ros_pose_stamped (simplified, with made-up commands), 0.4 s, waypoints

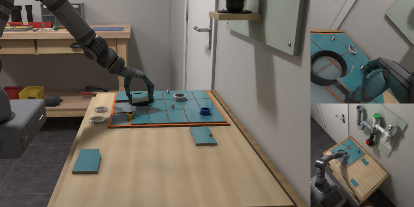R 491 184 69, 18 4 -98, 98 -2 17, 51, tips 13 8 104, 18 71 105, 4 72 105. Base. Camera 482 -928 406, 5 95 -31, 100 -6 0
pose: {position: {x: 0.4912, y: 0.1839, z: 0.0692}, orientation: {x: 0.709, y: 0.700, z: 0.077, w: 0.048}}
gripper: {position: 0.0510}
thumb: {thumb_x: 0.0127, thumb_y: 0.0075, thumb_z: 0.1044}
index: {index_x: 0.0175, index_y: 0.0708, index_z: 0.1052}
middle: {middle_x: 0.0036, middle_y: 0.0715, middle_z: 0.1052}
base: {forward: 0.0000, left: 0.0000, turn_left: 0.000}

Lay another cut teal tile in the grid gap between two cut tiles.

pose: {position: {x: 0.4898, y: 0.1851, z: 0.0467}, orientation: {x: 0.706, y: 0.702, z: 0.083, w: 0.042}}
gripper: {position: 0.0361}
thumb: {thumb_x: 0.0136, thumb_y: 0.0258, thumb_z: 0.1024}
index: {index_x: 0.0173, index_y: 0.0599, index_z: 0.1044}
middle: {middle_x: 0.0036, middle_y: 0.0659, middle_z: 0.1044}
base: {forward: 0.0001, left: -0.0001, turn_left: 0.000}
